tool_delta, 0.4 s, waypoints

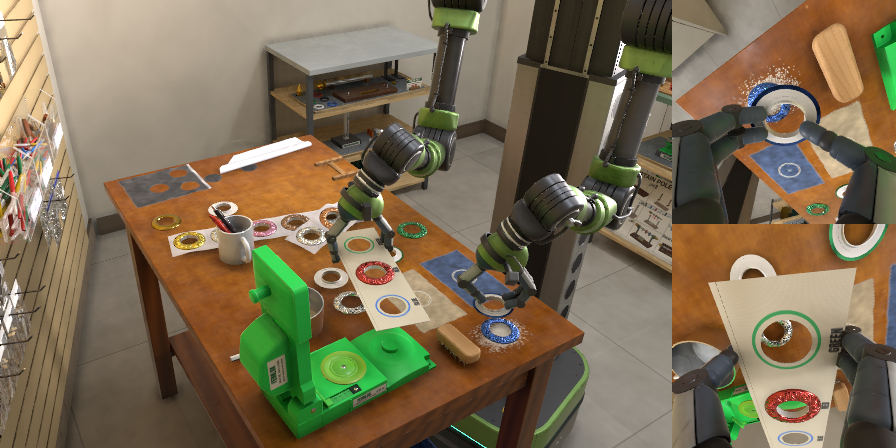R 55 725 1052, 0 100 -3, 96 1 27, 79, tips 0 -49 145, 12 47 145, -12 47 145. L 305 747 921, 2 100 0, -100 2 9, 31, tips 0 24 129, 12 -24 131, -12 -23 131. Base. Camera 827, 1 53 85, 100 -1 0

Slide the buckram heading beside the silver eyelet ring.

R608505507499499498485t500530496i500476499m500477499 L539597498499500514486t500494497i500505498m500503499 B500501501
